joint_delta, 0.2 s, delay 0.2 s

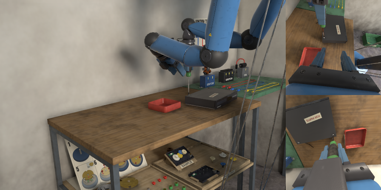R joints -17 20 90 0 -110 -170, 526 -75 202, 0 0 -100, -13 99 0, 30. L joints 2 5 100 46 -102 99, 461 70 207, 0 -70 -71, -100 0 0, 50. Torso joints 795. Base. Camera -465 1035 427, 76 -61 -24, -63 -77 -4

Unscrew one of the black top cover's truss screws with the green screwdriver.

R509509534500458618470 L500500501500500500500 B500500500
